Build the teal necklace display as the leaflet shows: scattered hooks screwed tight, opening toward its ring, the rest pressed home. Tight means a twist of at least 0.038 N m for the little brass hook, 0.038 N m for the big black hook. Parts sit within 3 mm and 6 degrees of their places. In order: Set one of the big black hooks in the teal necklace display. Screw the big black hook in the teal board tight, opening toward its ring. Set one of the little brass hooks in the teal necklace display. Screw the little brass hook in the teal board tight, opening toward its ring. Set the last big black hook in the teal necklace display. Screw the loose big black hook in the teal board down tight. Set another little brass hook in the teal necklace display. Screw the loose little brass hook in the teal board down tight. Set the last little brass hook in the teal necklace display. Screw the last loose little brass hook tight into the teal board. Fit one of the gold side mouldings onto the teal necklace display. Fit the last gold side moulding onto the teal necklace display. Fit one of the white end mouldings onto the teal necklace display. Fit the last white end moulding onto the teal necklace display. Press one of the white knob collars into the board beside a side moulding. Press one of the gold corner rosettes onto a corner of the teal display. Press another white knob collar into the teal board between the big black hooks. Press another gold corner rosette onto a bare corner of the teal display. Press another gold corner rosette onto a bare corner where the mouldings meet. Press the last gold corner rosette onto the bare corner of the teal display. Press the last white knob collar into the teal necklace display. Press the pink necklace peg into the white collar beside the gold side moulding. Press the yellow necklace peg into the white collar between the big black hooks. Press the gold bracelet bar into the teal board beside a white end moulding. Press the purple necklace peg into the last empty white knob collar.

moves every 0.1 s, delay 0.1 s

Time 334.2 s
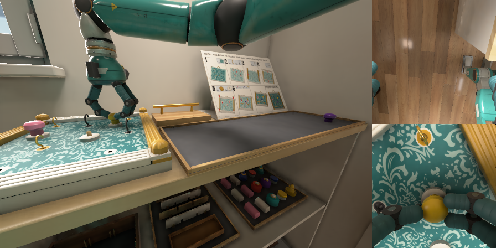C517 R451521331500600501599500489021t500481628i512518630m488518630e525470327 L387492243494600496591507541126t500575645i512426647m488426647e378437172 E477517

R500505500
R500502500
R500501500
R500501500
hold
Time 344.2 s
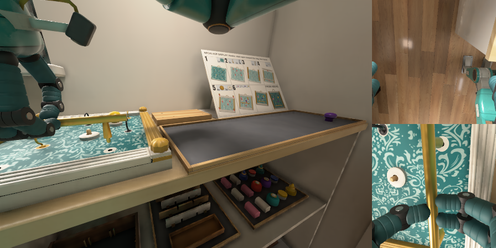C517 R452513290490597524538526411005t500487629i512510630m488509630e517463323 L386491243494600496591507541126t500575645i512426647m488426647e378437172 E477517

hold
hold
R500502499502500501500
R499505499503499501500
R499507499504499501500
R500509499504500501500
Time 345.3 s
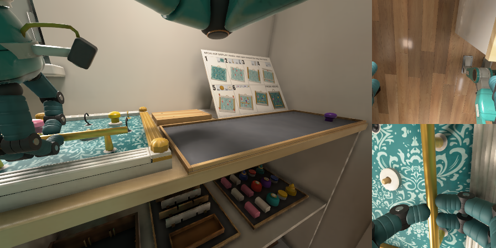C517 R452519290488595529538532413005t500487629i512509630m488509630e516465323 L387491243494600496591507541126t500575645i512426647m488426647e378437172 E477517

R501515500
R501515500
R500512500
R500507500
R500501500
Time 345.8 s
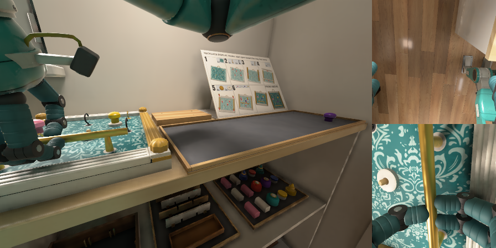C517 R452520290487594530538533413005t500487627i512508628m488508628e516466323 L386491243494600496591507541126t500575645i512426647m488426647e378437172 E477517

R500498500
R500496500
hold
R500497500
hold
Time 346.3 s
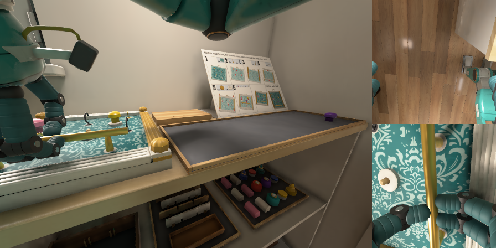C517 R452519290488595529538532413005t500488629i512509630m488509630e516466323 L386491243494600496591507541126t500575645i512426647m488426647e378437172 E477517

hold
R500500500i500485490m500484490
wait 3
Rt500511493i500490494m500490494
Rt500502499i500498499m500498499
Rt500499500i500501500m500501500
Rt500497500i500503500m500503500
Rt500496500i500504500m500504500
Rt500494500i500507500m500507500
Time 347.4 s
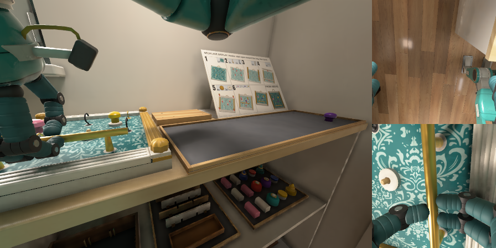C517 R452519290488595529538532413008t500486629i512511631m488511631e516465323 L386491243494600496591507541126t500575645i512426647m488426647e378437172 E477517

Rt500491500i500510500m500510500
Rt500494500i500508500m500508500
hold
hold
hold
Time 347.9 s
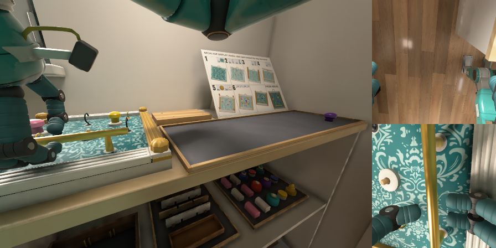C517 R452519290488595529538532413026t500478629i512520631m488520631e516466323 L386491243494600496591507541126t500575645i512426647m488426647e378437172 E477517

hold
R500499500
R500497500
R500493500
R500487500e501482500
R506483503e508475503
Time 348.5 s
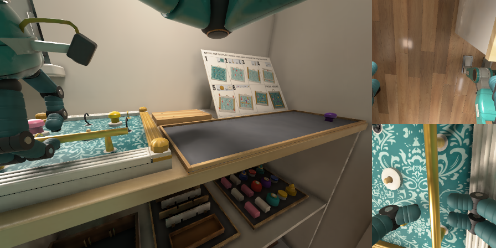C517 R452517290488595529538532413027t500477629i512521631m488521631e516465323 L386491243494600496591507541126t500575645i512426647m488426647e378437172 E477517

R522482510499500499500e524480510
R538485518497500499500t500495500i500505500m500505500
R550491525497500499500
R556498529497500498500
R558500530497500498500
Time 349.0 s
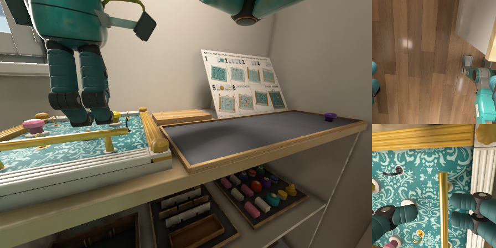C517 R470510299488596526539529412035t500473629i512525631m488525631e533457329 L387491243494600496591507541126t500575645i512426647m488426647e378437172 E477517

R558500530497500498500
R558500531497500498500e577496495
R558500530497500498500
R558500530497500498500
R558500530497500498500
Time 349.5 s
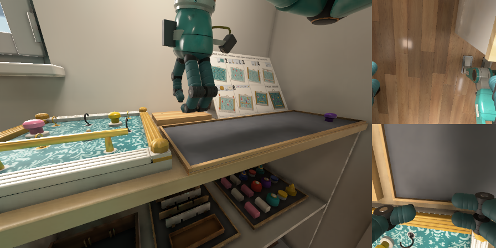C517 R499510314491597521539523411037t500472629i512526631m488526631e574456329 L386491243495600496591507541126t500575645i512426647m488426647e378437172 E477517

R559500530497501498500
R558500528497501498500
R560500527497500498500
R561499524498500498500
R562499521498500498500
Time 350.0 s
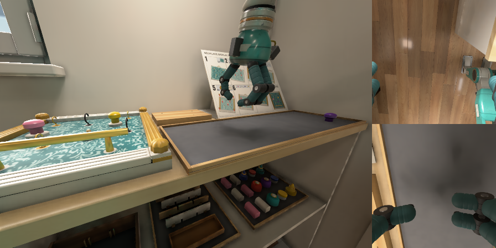C517 R534510331494599515539516409037t500472629i512526631m488526631e609451309 L386491243495600496591507541126t500575645i512426647m488426647e378437172 E477517

R562500518497500499500
R563500517497500499500
R563500516497500498500e515489465
R563500515497499498500e511493471
R563499516497499498500
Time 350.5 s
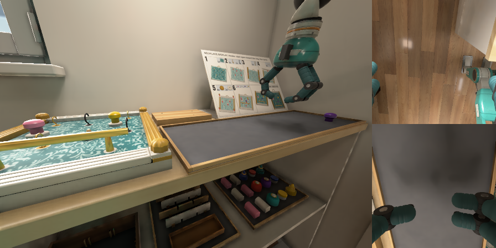C517 R565510340496599509539510409037t500472629i512526631m488526631e623441285 L386491243494600496591507541126t500575645i512426647m488426647e378437172 E477517

R563500516497500498500
R563501516497500498500
R562502515497500498500
R559504515498500498500
R554509515498500498500
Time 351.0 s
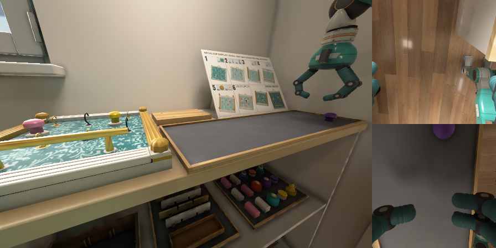C517 R600510349498600504540504408037t500472629i512526631m488526631e625438277 L386491243494600496591507541126t500575645i512426647m488426647e378437172 E477517

R544512513498500498500
R530512509498500498500
R517510505
R506505503
R501501501
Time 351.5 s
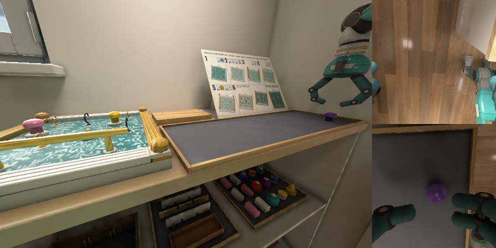C517 R621516355500600500540500408037t500472629i512526631m488526631e624440282 L386491243494600496591507541126t500575645i512426647m488426647e378437172 E477517

hold
hold
R501506499
R502513497
R501517497
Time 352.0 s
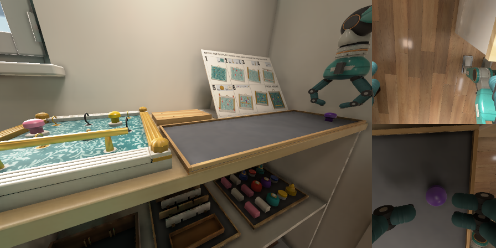C517 R621518355500600500540500408037t500472629i512526631m488526631e624440282 L386491243494600496591507541126t500575645i512426647m488426647e378437172 E477517

R500517499
R500515500
R500511500
R500506500
hold
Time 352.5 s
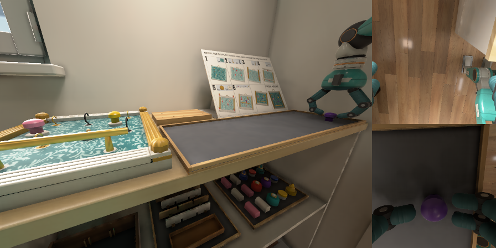C517 R622525354500600500540500408037t500472629i512526631m488526631e624441284 L386491243494600496591507541126t500575645i512426647m488426647e378437172 E477517

hold
Rt500506500i500496500m500495500
Rt500513500i500488500m500488500
Rt500504499i500497499m500497499
Rt500501500i500498500m500498500
Rt500498499i500498499m500498499
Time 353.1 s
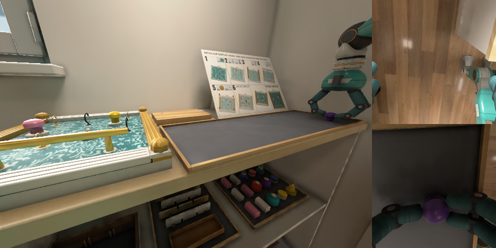C517 R621525354500600500540500408023t500480630i512520631m488519631e623441284 L386491243494600496591507541126t500575645i512426647m488426647e378437172 E477517

Rt500504497i500493497m500493497
Rt500509495i500489496m500489496
Rt500511495i500490496m500490496
Rt500511495i500490496m500490496
hold
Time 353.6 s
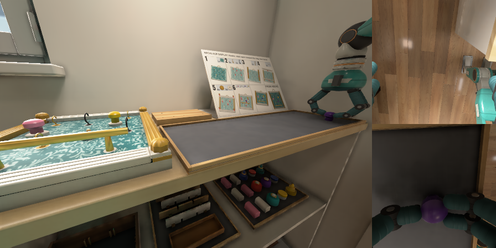C517 R621525354500600500540500408021t500479628i512517630m488517630e623441284 L386491243494600496591507541126t500575645i512426647m488426647e378437172 E477517

Rt500511495i500490496m500490496
hold
hold
hold
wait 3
R500492500
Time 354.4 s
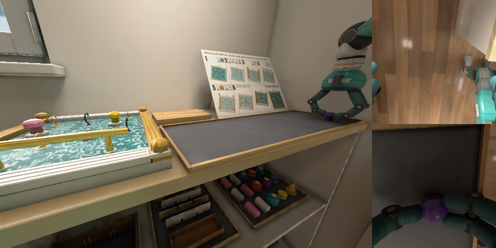C517 R622525354500600500540500408020t500480628i512517630m488517631e623441284 L386491243494600496591507541126t500575645i512426647m488426647e378437172 E477517

R498483499e503500494
R486474496
R471470493
R457472489
R445476487
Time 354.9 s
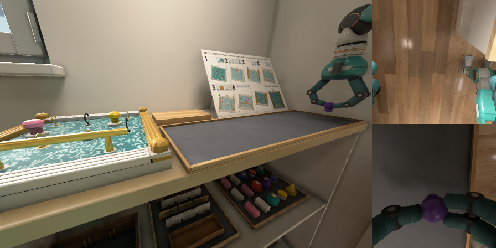C517 R615515353500600500540500408020t500480628i512517630m488517631e625440280 L386491243494600496591507541126t500575645i512426647m488426647e378437172 E477517

R440485485
R438493485i500489495m500489494
R438499485499500501500
R437500485
R436500484
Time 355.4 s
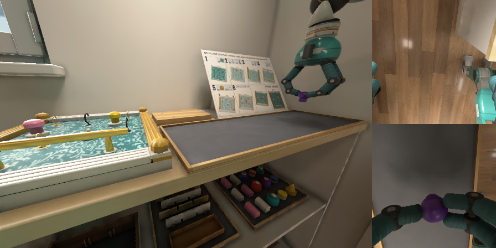C517 R587508345501600501540500408020t500480628i512517630m488517631e624439282 L386491243494600496591507541126t500575645i512426647m488426647e378437172 E477517

R437500484
R437501484
R437500485e477517541
R436500485
R437500485
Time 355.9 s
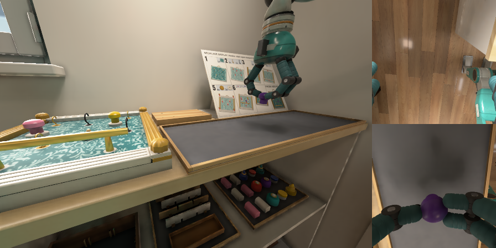C517 R549508335501600500540500408020t500480629i512517631m488517631e615447301 L387491243494600496591507541126t500575645i512426647m488426647e378437172 E477517

R438501484
R437500484500501501500e450512539
R436499484e445508535
R437499484500500501500
R437500484
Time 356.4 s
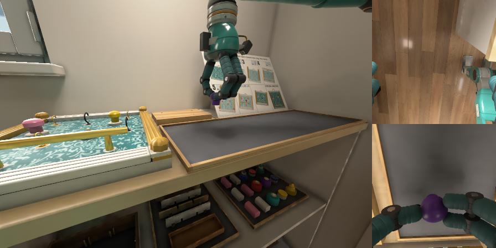C517 R514507326500600500539500408020t500480629i512517631m488517631e589454323 L386491243494600496591507541126t500575645i512426647m488426647e378437172 E477517

R438501484
R438500484
R437500484e435500505
R437501484
R439503484
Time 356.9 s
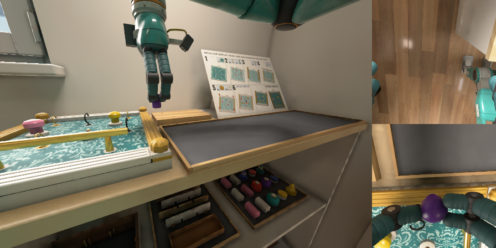C517 R480508317501600500540500408020t500480629i512517631m488517631e553458332 L387491243494600495591507541126t500575645i512426647m488426647e378437172 E477517

R444508486
R453512489
R467513492
R480511495
R491506498
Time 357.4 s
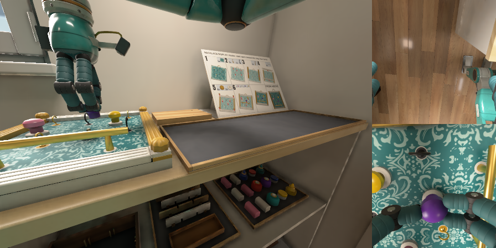C517 R452512310501600500540500408020t500480629i512517631m488517631e525460327 L386491243494600496591507541126t500575645i512426647m488426647e378437172 E477517

hold
R500500500
hold
Rt500513494i500487493m500487492
R500500500497500500500t500515493i500486492m500485492
R500502500494500500500m500485491
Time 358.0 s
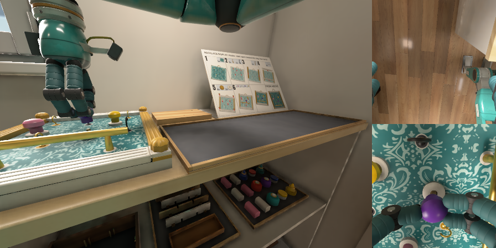C517 R450514309500600500540500408020t500480629i512517631m488517631e523461326 L386491243494600496591507541126t500575645i512426647m488426647e378437172 E477517

R500505500493500499500t500517492i500484491m500484491
R500508501494500499500
R500509500m500483490
R500510500499500500500t500517491i500483491
R500511500
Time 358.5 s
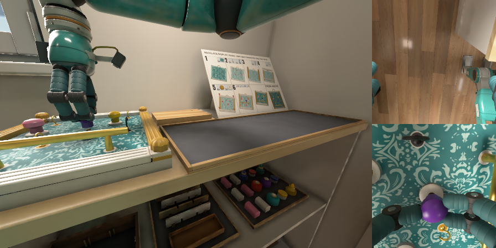C517 R450517309501600490540491409020t500480629i512517631m488517631e523464326 L386491243494600496591507541126t500575645i512426647m488426647e378437172 E477517

R500511500
R500513500
R500515500
R501513501
Rt500516495
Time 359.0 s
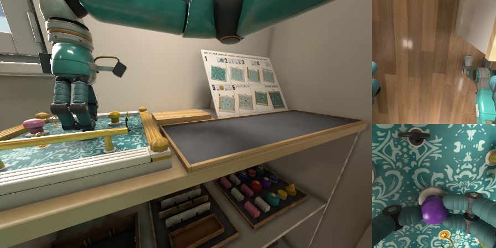C517 R449521309500600490540491409018t500481627i512516630m488515630e523467326 L386491243494600496591507541126t500575645i512426647m488426647e378437172 E477517

R501504500
R501500500
R501498499
R501497499
hold
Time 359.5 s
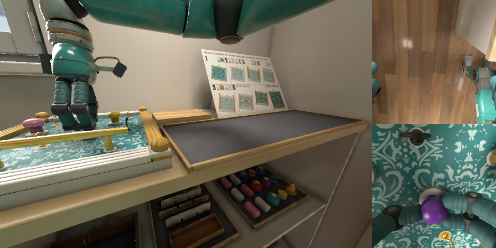C517 R450520309501600490540491409018t500481628i512516630m488515630e523466326 L386491243494600496591507541126t500575645i512426647m488426647e378437172 E477517

Rt500517492
hold
hold
R500500500500500500500
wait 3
Rt500511496i500490495m500490495
Rt500502499i500498499m500498499
Rt500499500i500501500m500501500
Rt500497500i500502500m500502500
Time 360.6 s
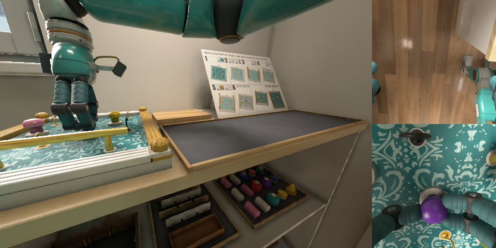C517 R450520309501600490540491409019t500480629i512516631m488515631e523466326 L386491243494600496591507541126t500575645i512426647m488426647e378437172 E477517

Rt500497500i500503500m500504500
Rt500494501i500507500m500508500
Rt500492500i500510499m500511499
Rt500496500i500507500m500508500
Rm500504500
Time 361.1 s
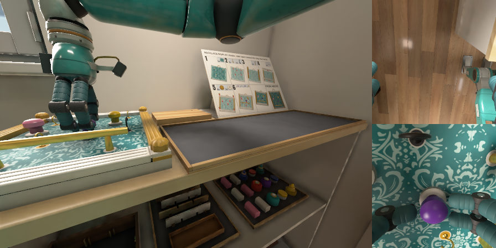C517 R450520309501600490540491409033t500473630i512523631m488523631e523466326 L386491243494600496591507541126t500575645i512426647m488426647e378437172 E477517

Rt500501500
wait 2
R500499500
R501498499
R501494499
R500489500
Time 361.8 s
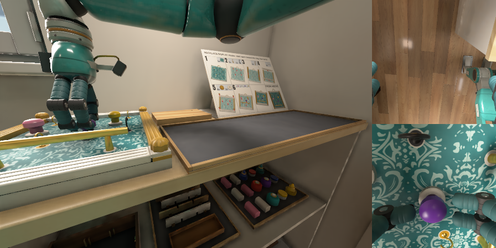C517 R450520309501600490540491409038t500472629i512527631m488527631e523466326 L386491243494600496591507541126t500575645i512426647m488426647e378437172 E477517

R502482501500499499500
R506473504501497499500
R510465506502496500500t500494501i500507501m500506501
R514460507502495501500t500491507i500515513m500515513
R516459509503493501500t500479515i500522515m500522515
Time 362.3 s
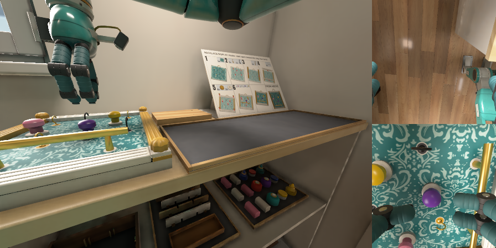C517 R453506311501600492544493410043t500470630i512529632m488529632e525459327 L386491243494600496591507541126t500575645i512426647m488426647e378437172 E477517

R519460510503493500500t500478514e516469501
R520464512503494500500i500513505m500514505e519467499
R522467513503494500500i500507502e521472499
R521474512502494500500e522475498
R516481509502496500500t500498499e517482498
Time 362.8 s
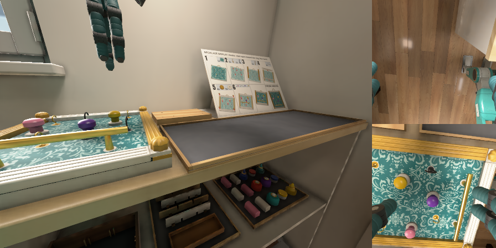C517 R464485318501600498555498416090t500446646i512553646m488553646e535444327 L386490243494600496591507541126t500575645i512426647m488426647e378437172 E477517

R511490506501498500500t500499500
R505496503
hold
hold
hold
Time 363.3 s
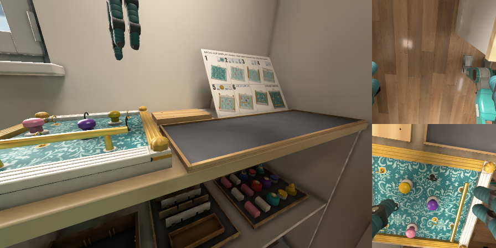C517 R468481320500600499557499418093t500445645i512554647m488554646e540439327 L386490243494600496591507541126t500575645i512426647m488426647e378437172 E477517

hold
hold
hold
hold
hold
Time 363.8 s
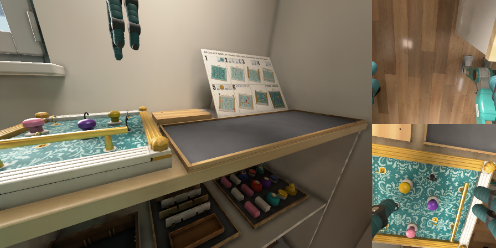C517 R468481320501600499557499418093t500445646i512554647m488554646e540439327 L386490243494600496591507541126t500575645i512426647m488426647e378437172 E477517

done
